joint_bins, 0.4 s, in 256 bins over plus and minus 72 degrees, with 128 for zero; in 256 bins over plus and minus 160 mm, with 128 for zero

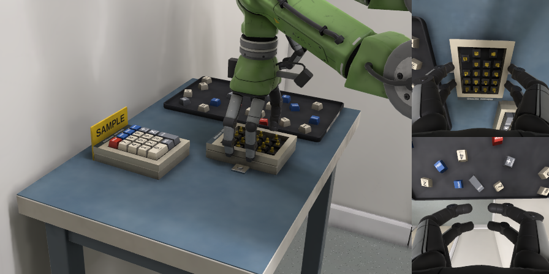R joints 9 -8 44 69 131 132 122, 484 -262 59, 0 0 -100, 100 0 0, 24, tips 18 -20 131, 18 20 131, -18 20 131, -18 -20 131. L joints -26 -9 29 85 131 134 66, 416 35 31, 0 0 -100, 0 100 0, 94, tips 18 56 147, 18 -54 147, -18 -54 147, -18 56 146. Torso joints 812. Base. Camera 126 841 452, 38 -81 -44, -90 -44 2

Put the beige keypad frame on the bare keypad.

128 129 127 127 128 128 128 50 128 128 128 128 128 128 128 128 128 128 128 128 128 129 123 127 133 121 132 160 128 128 128 128 128 128 128 128 128 128 128 128 128 128 128 128
